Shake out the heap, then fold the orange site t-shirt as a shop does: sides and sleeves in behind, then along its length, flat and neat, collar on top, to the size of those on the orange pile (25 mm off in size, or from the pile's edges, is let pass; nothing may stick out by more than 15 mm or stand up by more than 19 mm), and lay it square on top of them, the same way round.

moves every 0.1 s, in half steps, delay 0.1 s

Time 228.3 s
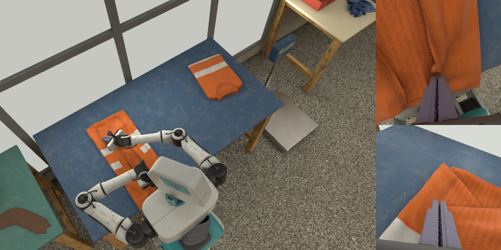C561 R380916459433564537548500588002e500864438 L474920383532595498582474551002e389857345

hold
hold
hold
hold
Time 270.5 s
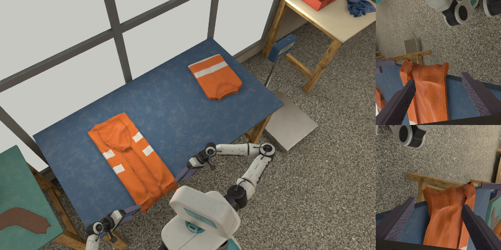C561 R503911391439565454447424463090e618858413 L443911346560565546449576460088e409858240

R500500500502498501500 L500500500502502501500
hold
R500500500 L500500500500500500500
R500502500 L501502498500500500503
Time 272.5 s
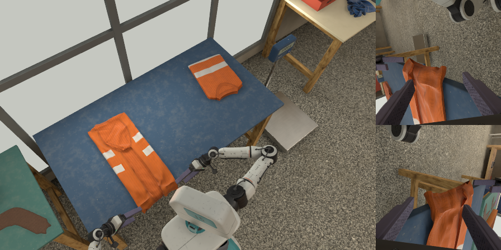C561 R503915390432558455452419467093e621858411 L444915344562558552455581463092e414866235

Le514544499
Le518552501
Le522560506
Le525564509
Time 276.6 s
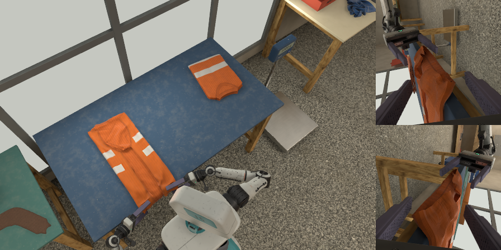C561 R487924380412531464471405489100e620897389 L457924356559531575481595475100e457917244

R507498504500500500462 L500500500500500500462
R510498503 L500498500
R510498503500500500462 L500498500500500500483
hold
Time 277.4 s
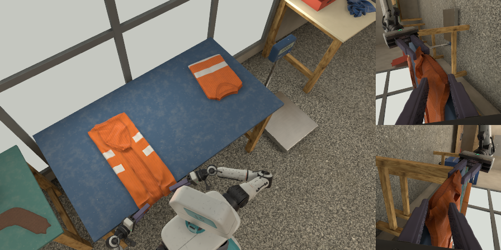C561 R489923380412531464471405489028e622895389 L457923356559531575481595476025e457916243

R501498498500500500490 L502500497500500500490
R501498498500500500490 L503500499500500500490
R503500499500500500491 L503500499500500500492
R503500499500500500491 L501500498500500500492
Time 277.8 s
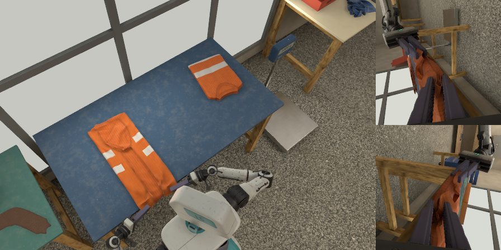C561 R490923380412531464471405489010e622895388 L458923355559531575481595476015e458916242

R502500497500500500495 L502498497500500500492
R501500498500500500495
hold
hold
hold
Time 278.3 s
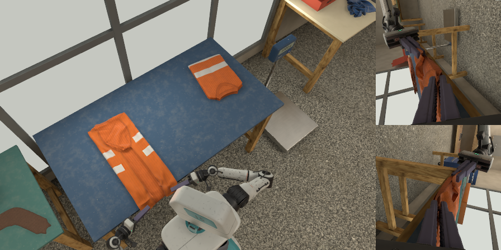C561 R490923380412530464472405489006e622895388 L458923355559531575481595476007e458916242

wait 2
R501498498499502497500 L501496498498500499500
R504494497497502498500 L501492498497500496500
R506490494494500499500 L502488497498500495500
R506486494494500499500 L503484495498500495500
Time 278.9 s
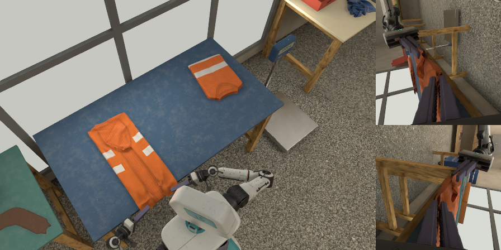C561 R490922379412530464471405491006e623894388 L458922355559530575483595475006e458916242

R506484494494502499500 L504482493497500494500
R506482494494502499500 L503480495497498494500
R506476494493500501500 L503476495497498494500
R506474494491500500500 L504474493498500492500
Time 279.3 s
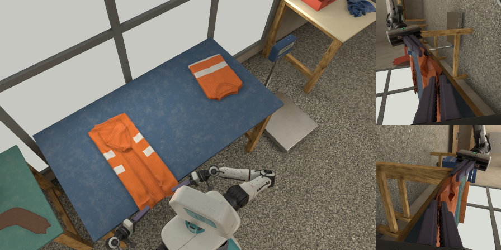C561 R491918378412529464470405495005e625891389 L459918353560529575488595473006e457915241

R507472492490500497500 L505472491496500491500
R508468491487500495500 L505468491492502489500
R508464491485498494500 L507464492491502488500
R508462491484498496500 L507460492492502486495e484496505
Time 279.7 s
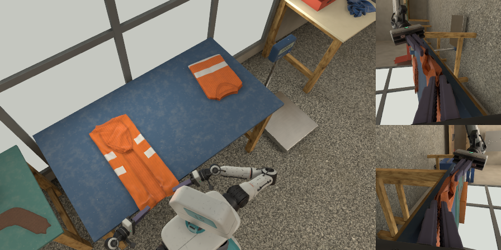C561 R493911376412529461467406504005e626886392 L460911352563528573495595468006e453914240

R508456491484498496500 L509456489492502486500e481496505
R508452491483498493500 L507454488489502487500e476492502
R507450488483498493500 L506452490489502487500
R509450489485498494500 L508448491490502485500
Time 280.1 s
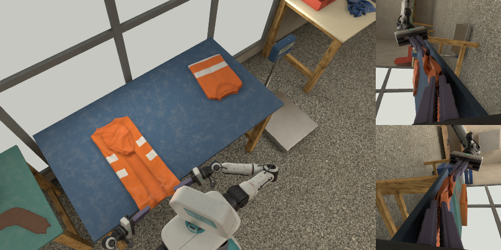C561 R495901374414528456463408515005e627880396 L462901349566528570503592461005e448912241

R509448489482498495500 L509446489490502485500
R508446491482498495500 L510448487488502484500
R508448491483498493490 L509448489488502484500
R508450491483498493500 L508450491490502485500
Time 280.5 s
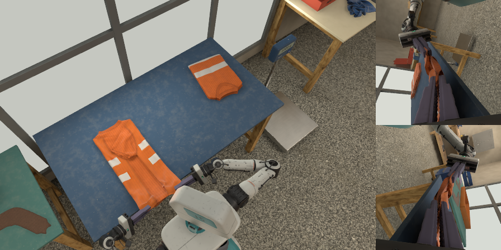C561 R497890372416526452458413525005e628874399 L463890347570526567513587453005e441909242

R506452490483498493500 L508452491490502485500
R506454490485498494500 L508454491489502487500
R507456492486500492500e500468512 L505456491488502489500
R507458492486500492500e500464512 L505458491488500489500
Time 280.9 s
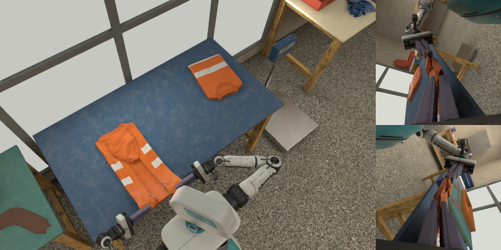C561 R498879369419525448453419535005e628868402 L465879345573525563520581445005e434905244

R505458491486500492500e500476509 L507460492488500489500
R507460492486500492500 L507460492490500490500
R507462492488500493500 L507462492490500490500
R504464493488500493500 L506464494490500490500
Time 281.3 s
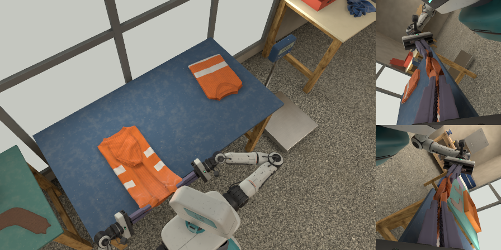C561 R500870368420525445447426543005e628862403 L466870343575525561526574438005e428900245

R504466493488500493500 L504466493489500491500
R504470493490498494500 L504468493491500492500
R504472493490498494500 L506470494493500492500
R505472496490500494500 L505474496493500492500
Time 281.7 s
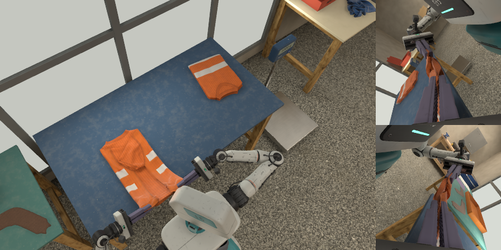C561 R501863366422525443444433548005e627861405 L467863341577525559530567433004e423895245

R505476496491500495500 L503478495492500493500
R502480497493500496500 L502480497494500494500
R501488498 L501488498
R500496500498500499500 L500496500499500497500
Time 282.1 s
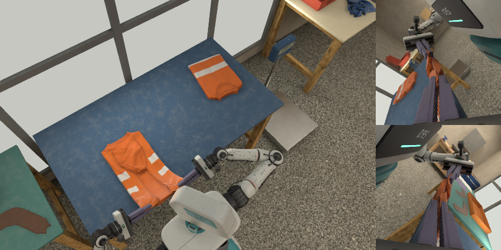C561 R501858365423524441441438552005e626860405 L468858341578524558533562429004e420892246

hold
hold
hold
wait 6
R501492498499502497500 L501492498497500501500
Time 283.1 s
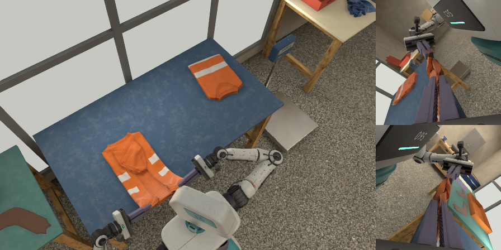C561 R501858365423524441441438552005e626860406 L468858341578524558534562429004e421892246

R502484497497502496500 L502484497496498500500
R502480497496502495500 L505480496495498497500
R502476497495502497500 L505476496496498495500
R502474497495502497500 L503474495495498497500
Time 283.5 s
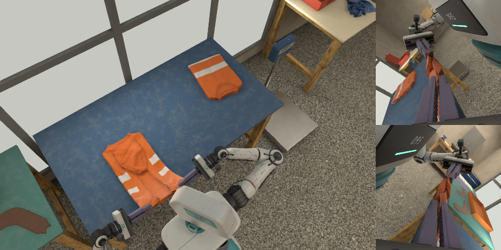C561 R502855365423526442440441554005e626858406 L469855340578525558535560428004e418889246

R503472495496502495500 L503472495493498496500
R506470494494502494500 L505470496494498494500
R506468494493502496500 L506470494494498494500
R504468493493502496500 L507468492493498496500
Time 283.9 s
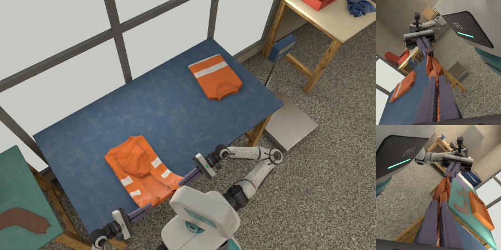C561 R503849364422526442439445557005e625857407 L469848339577525558538555426004e415883246

R504468493494502494500 L505468491493498496500
R506468494492502493500 L504468493493498496500
R507468492492502493500 L507468492492498493500
R505468491494502494500 L507468492492498493500
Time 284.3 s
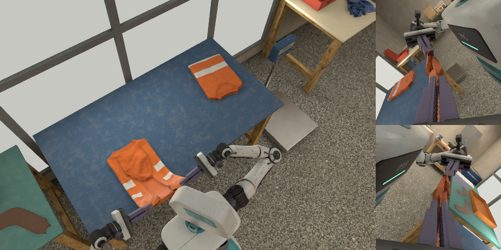C561 R504842362423527442438450561005e622857410 L471841337577527558540550423004e411876245

R505470491494502494500 L505470491494498494500
R507472492494502494500 L505472491493498496500
R507472492493502496500 L507472492493498496500e494460485
R507474492493502496500 L507476492493498496500e497464489
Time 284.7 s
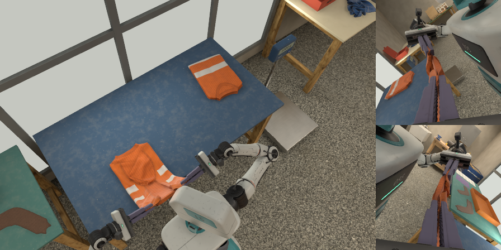C561 R505835360423528443437456564005e619856412 L472835335577527558543544421004e410868243

R505478491494502494500 L507478492496498495500e499476493
R504482493496502495500 L506480494496498495500e499478493
R503484495 L503484495495498497500e498480495
R504490497498500499500
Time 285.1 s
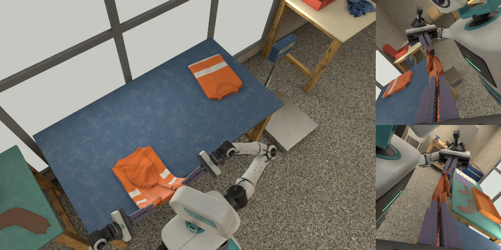C561 R506831359423528443436460566005e617855414 L473830334577528558546540420004e409863241

hold
R500500500498500499500 L500500500
hold
hold
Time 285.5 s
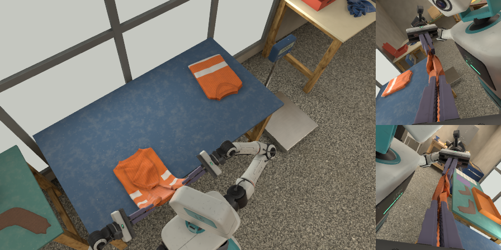C561 R506830358423528442436461566005e617855414 L473830334577528558546539420004e409863241

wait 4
R497510505497502496500 L495510504497500498500
R493520508494504494500 L493520508493498496500
R491526511492504493500 L491526511492496493500
R490528513491502492500 L491526511491496492500
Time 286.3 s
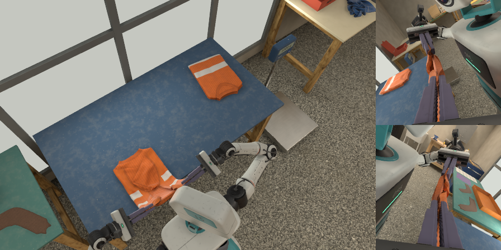C561 R505833360423528443436466569005e619855413 L472833335577528558548535419004e410865242

R489528515491504492500 L490528513491496492500
R489528515491504492500 L488530516490496494500
R489528515489504491500 L488528516488496493500
R487528518489504491500 L486528517489496491500
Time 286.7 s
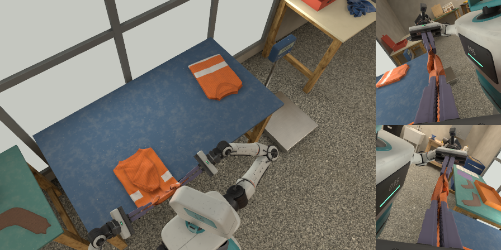C561 R503840363423528442436475573005e620856412 L470839338577528558552526418004e411867241

R486528522489506491500 L485528519489496491500
R484526521487506490500 L484526521487496490500
R483524522487506490500 L482522524487494490500
R482520524487506490500 L481520526487494490500
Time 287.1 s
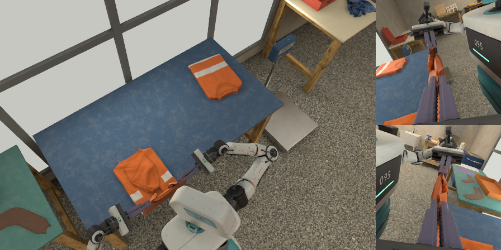C561 R499845368423528443438486577005e619859412 L467845343577528557556514418004e411868241

R481516526488504489500 L478516527487494490500
R479514529488504489500 L478514527487496490500
R475512532488504489500 L476512530486496492500
R474510534488504489500 L474508534484496491500
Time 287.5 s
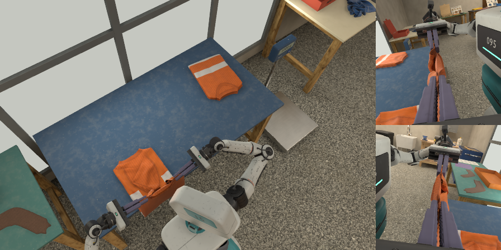C561 R494849374424528442439499579005e614862415 L462849349577528557559502419004e408868247

R472508537486504488500 L472508537485496489500
R471506539486504488500 L469508540485496489500
R470506541486504488500 L468506541484494491500
R469508542486506488500 L468506541484494491500
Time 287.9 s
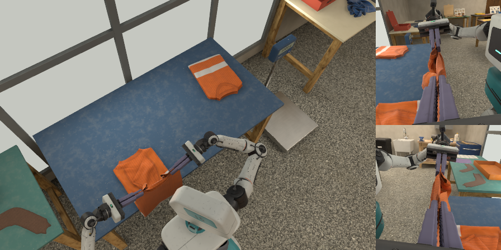C561 R488850383425529441442513580005e606865419 L455850358578529556561488421004e405871257

R469508542486506488500 L468508541485494489500
R468508541486506488500 L469508542485496489500
R468510541486504488500 L469510542485496489500
R469512542486504488500e471498511 L468514541483494490500
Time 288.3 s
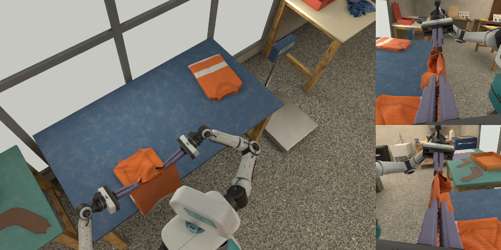C561 R481852392426530440446526580005e597867422 L448852367579529554561474425004e404872267

R470516541485506487500 L469516540483492490500
R471520539485508485500 L470520538483492490500
R471526539486508483500 L471524539481492489500
R469526540486510483500 L471528539480492491500
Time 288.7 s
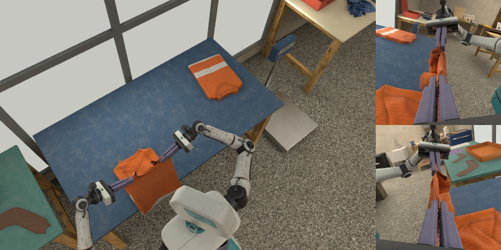C561 R475857401426531440454541579005e591867424 L442857376578530554562459433004e403872275

R470530538485510485500 L470530538480492491500
R471534539485508485500 L470532538481492489500
R472534537485508485500 L472534537481492489500
R473534535485508482500 L473534535482492492500
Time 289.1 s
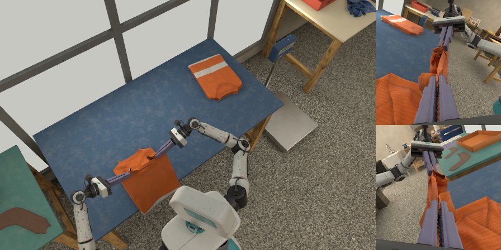C561 R468864409426533441464555576005e584868425 L435864384578532554562445444004e404872283

R476536535485508482500 L474536534480490491500
R476538535486510483500 L474538534480490491500
R475538532486512483500 L474538534480488491500
R475540532485512482500 L475540532480488491500
